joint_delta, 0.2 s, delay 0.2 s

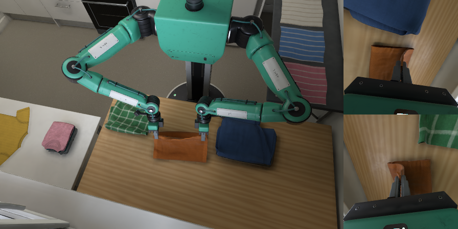R joints 94 34 -121 122 47 -62 4, 523 -113 886, 42 8 -90, -89 -15 -43, 4. L joints 82 36 -111 127 44 -83 19, 483 132 885, 44 8 -90, 89 14 44, 3. Torso joints 672. Base. Camera 872 165 1984, -40 -19 -90, -24 97 -9

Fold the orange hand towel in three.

R447497469530364470585496 L455477449517389471578497 T496 B500500500
